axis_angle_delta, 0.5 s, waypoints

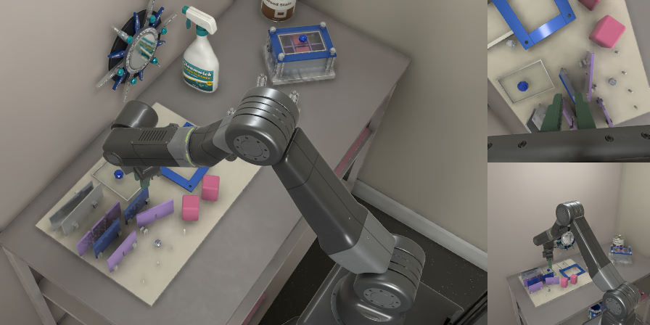R 647 63 144, 0 -1 -100, -94 34 0, 17. Base. Camera 78 642 1445, 26 -49 -83, -82 -57 8

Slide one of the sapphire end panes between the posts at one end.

position: 0.6 11.7 -0.8; rotation: 0.02 0.00 1.00 16.4
